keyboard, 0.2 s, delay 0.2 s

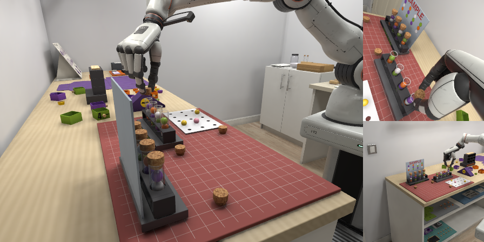R -112 139 685, -2 100 -2, -49 -2 -87, 10, tips 21 43 176, 22 84 178, 10 64 89, -15 60 80, -31 60 72. Camera 277, -1 35 94, 100 2 0

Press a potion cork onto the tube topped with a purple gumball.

> x10
